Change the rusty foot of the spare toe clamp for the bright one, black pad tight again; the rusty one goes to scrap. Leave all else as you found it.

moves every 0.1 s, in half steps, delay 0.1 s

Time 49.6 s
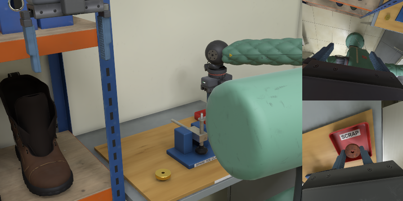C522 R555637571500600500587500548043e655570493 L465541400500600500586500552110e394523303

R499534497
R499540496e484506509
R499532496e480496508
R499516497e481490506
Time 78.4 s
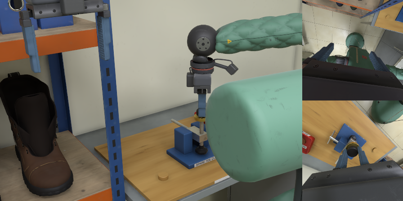C522 R533611503500600500478500402031e657546479 L465541400500600500586500552110e394523303

R501496498500604500500
R501496498500604500500e481462483
R501496498500606500500
R501496498500604500500e476458479
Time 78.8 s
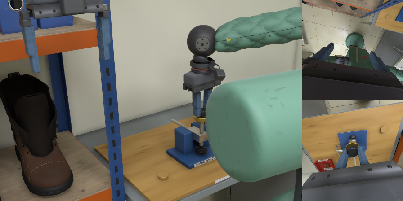C522 R533611503500600500416500446031e655538474 L465541400500600500586500552110e394523303

R501496498500604500500
R501496498500604500500e471454473
R501496498500604500500
R501496498500604500500e464450469
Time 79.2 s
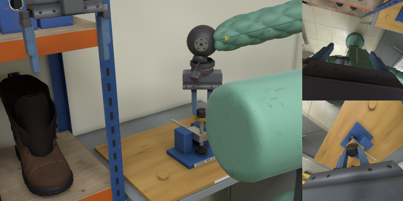C522 R533611503500600500402500519031e652528467 L465541400500600500586500552110e394523303

R501496498500606500500
R501496498500604500500
R501496498500604500500e452444460
R501496498500604500500
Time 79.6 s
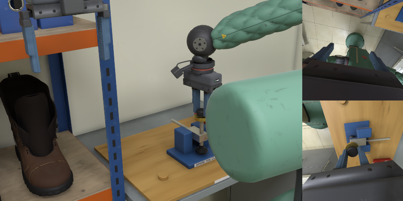C522 R533611503500600500444500583031e645516458 L465541400500600500586500552110e394523303

R501496498500604500500e450454466
R501496498500596500500e467476484
R501496498500558500500
Re491502507
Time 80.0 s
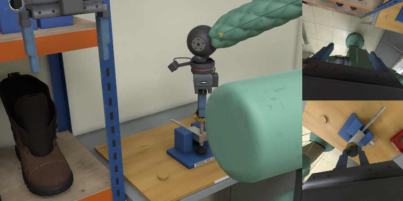C522 R533611503500600500511500599031e638507450 L465541400500600500586500552110e394523303

R501496496500502500500
hold
R501496496500500500510
R501496496500498500508e500514519
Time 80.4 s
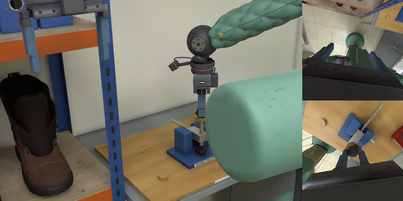C522 R533611503500600500514500599031e638507449 L465541400500600500586500552110e394523303

R501496496500488500500e515532537
R503498499500460500500e530550555
R502500501500434500500
R502500501500418500500e526556553
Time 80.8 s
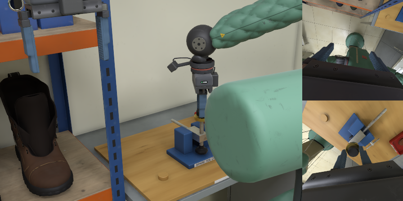C522 R533611502500600500495500600039e642512455 L465541399500600500586500552110e394523303

R501498498500402500500
R501496498500392500500e526564553
R501496496500388500500
R501498496500388500500e517558548
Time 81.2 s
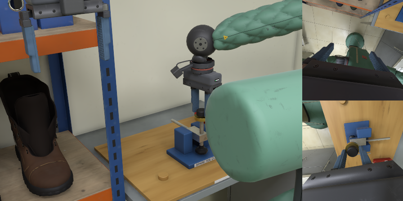C522 R533611503500600500430500571039e650524464 L465541400500600500586500552110e394523303

R501498498500384500500
R501498498500386500500e509552541
R501496498500388500500
R499496497500388500500e505548534
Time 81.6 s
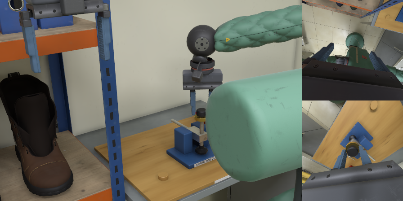C522 R533611503500600500400500495039e654535472 L465541400500600500586500552110e394523303

R499496497500394500500
R501498496500398500500e497524520
R501496496500396500500
R499498496500390500500
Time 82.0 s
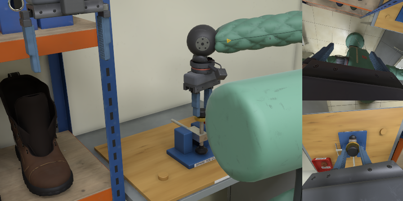C522 R533611503500600500432500427039e657543477 L465541400500600500586500552110e394523303

R499498497500386500500e499540527
R499498497500386500500
R501498498500386500500
R501496498500388500500e498534523
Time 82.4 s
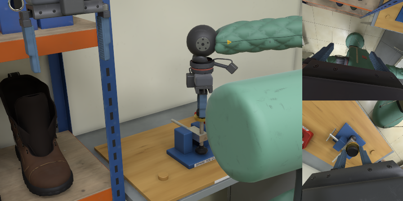C522 R533611503500600500510500400039e657550481 L465541400500600500586500552110e394523303

R501496496500388500500
R499498497500388500500e495532521
R499496497500388500500
R501498498500388500500e493528519
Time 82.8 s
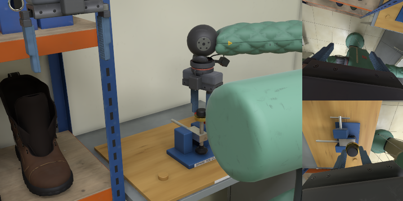C522 R533611503500600500580500440039e658556484 L465541400500600500586500552110e394523303

R501496496500386500500
R501498496500392500500e492528518
R499496497500430500500
R499498497500472500461
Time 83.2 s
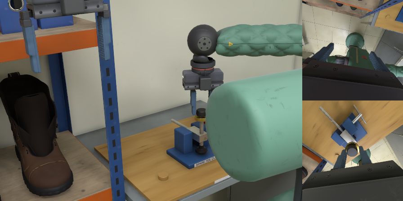C522 R533611502500600500599500514039e659562487 L465541400500600500586500552110e394523303

hold
R499496496500510500500
R501496498500548500500
R501496498500584500500e491482495
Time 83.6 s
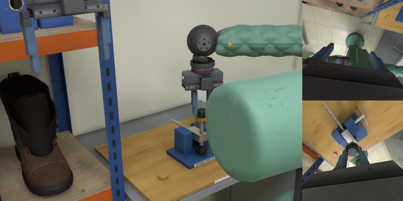C522 R533611503500600500599500513031e659563487 L465541400500600500586500552110e394523303

R501496498500602500500
R501496498500606500500e489478494
R501496498500608500500
R501496498500606500500e490474492
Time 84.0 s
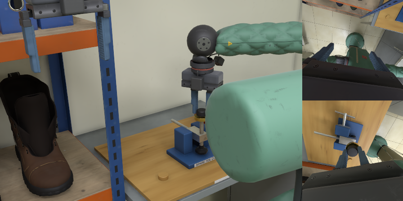C522 R533611503500600500582500442031e658558485 L465541400500600500586500552110e394523303

R501496498500604500500
R501496498500604500500e488474492
R501496498500604500500
R501496496500604500500e487472489
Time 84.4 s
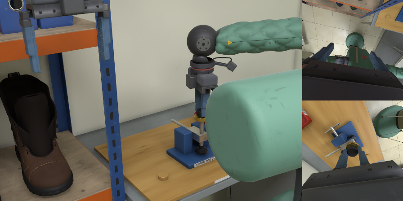C522 R533611503500600500519500402031e658552482 L465541400500600500586500552110e394523303

R501496496498606499500
R501496496498604499500e486468487
R501496496500604500500
R501496496500606500500e484464484
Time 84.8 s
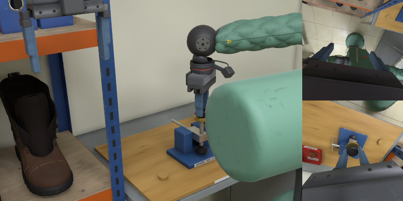C522 R533611503500600500445500417031e657546478 L465541400500600500586500552110e394523303

R501496496498606499500
R501496496498604499500e481462483
R501496496500604500500
R501496496500606500500e478458478
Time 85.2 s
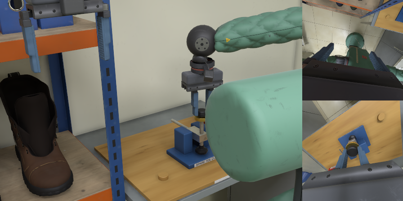C522 R533611503500600500402500479031e655538474 L465541400500600500586500552110e394523303

R501496496500608500500
R501496496500606500500e471454473
R501496496500604500500
R501496496500604500500e464448469
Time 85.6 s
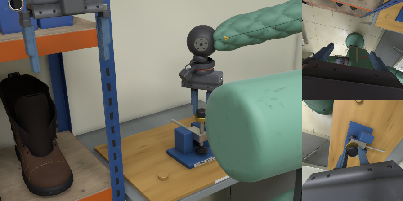C522 R533611503500600500416500554031e652528467 L465541400500600500586500552110e394523303

R501496496500606500500
R501496496500604500500e454444463
R501496498501606498500
R501496498501600498500e443444457
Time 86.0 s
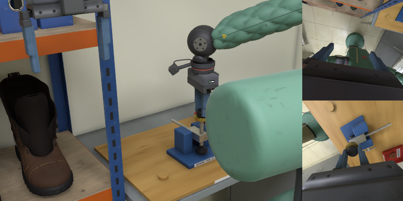C522 R533611503499600500477500597031e646516458 L465541400500600500586500552110e394523303

R501496498501562498500
R501496498500522500500
R501496498500504500500
hold
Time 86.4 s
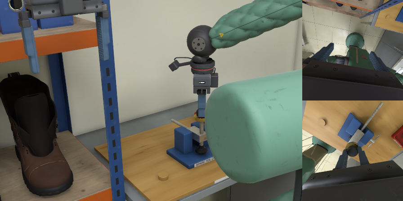C522 R533611503500600500515500599031e639508451 L465541400500600500586500552110e394523303

R501496498500498500510
R501496498500496500508e500512519
R501496498500490500500e512528532
R501496498500466500500e527548550
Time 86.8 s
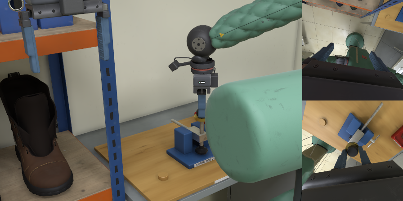C522 R533611503500600500513500599039e640509452 L465541400500600500586500552110e394523303

R501498498500438500500
R503500499500420500500e525554551
R501498496500410500500
R501498496500398500500e523558550
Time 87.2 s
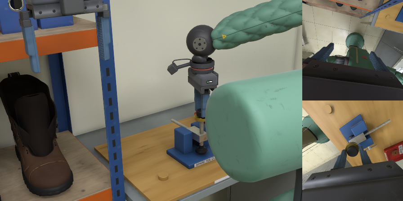C522 R533611503500600500467500594039e647519460 L465541400500600500586500552110e394523303

R501496498500396500500
R501498498500394500500e516556546
R501498498500396500500
R501498498500394500500e510550539
